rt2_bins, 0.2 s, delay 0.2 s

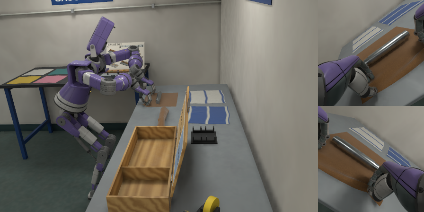R 480 -103 872, 0 0 -100, 100 1 0, 0, tips 16 46 119, 20 58 123, 4 58 122, -12 62 121. L 480 98 875, 1 -1 -100, -100 0 -1, 21, tips 15 -28 125, 21 -65 125, 4 -63 126, -12 -64 122. Base. Camera 844 -2065 1628, -13 92 -37, 99 11 -6

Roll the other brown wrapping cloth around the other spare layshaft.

0 129 128 128 128 128 128 255 128 129 128 128 126 128 128 127 128 128 126 128 129 128 128 128 128 128 240 128 127 128 128 131 128 128 131 128 128 131 128 128 128 128
